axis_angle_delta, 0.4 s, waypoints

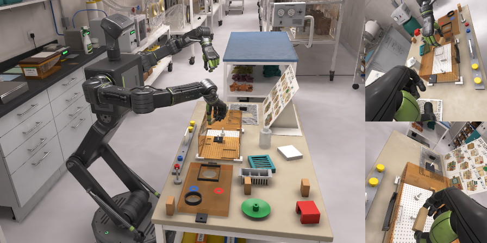R 522 2 979, -8 -2 -100, 19 98 -4, 41, tips 15 18 125, 21 79 126, 4 71 125, -13 68 122, -27 71 109. L 410 313 1113, 0 0 -100, -65 76 0, 12, tips 17 -28 107, 17 -67 108, 6 -43 74, -10 -40 66, -21 -39 60. Base. Camera 931 -1363 1665, -34 83 -44, 93 36 -5

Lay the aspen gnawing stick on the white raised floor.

right position: 0.5 4.5 -7.8; rotation: 0.07 0.07 0.99 17.0; gripper: 2.7; thumb: 0.1 0.7 -0.1; index: 0.0 -0.8 -0.1; middle: 0.0 0.0 0.0; ring: 0.0 0.0 0.0; little: 0.0 0.0 0.0
left position: 0.0 0.0 0.0; thumb: 0.0 0.0 0.0; index: 0.1 -0.1 0.0; middle: 0.0 0.0 0.0; ring: 0.0 0.0 -0.1; little: 0.0 0.0 0.0
base: 0.0 0.0 0.0
